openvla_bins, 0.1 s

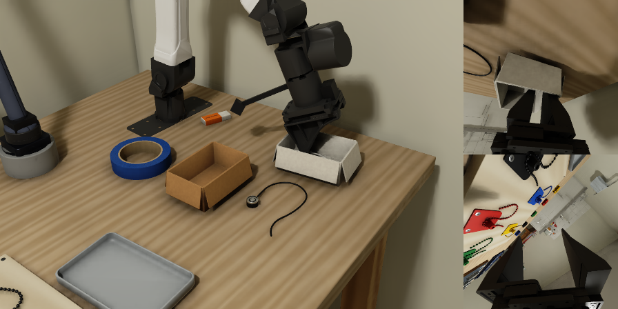R -394 153 578, 80 56 -21, 59 -79 16, 75. L 134 -14 967, 38 84 39, 36 -52 77, 14. Camera 517, -3 -85 -53

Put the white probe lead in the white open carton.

128 128 128 128 128 128 255 128 128 128 128 128 128 51
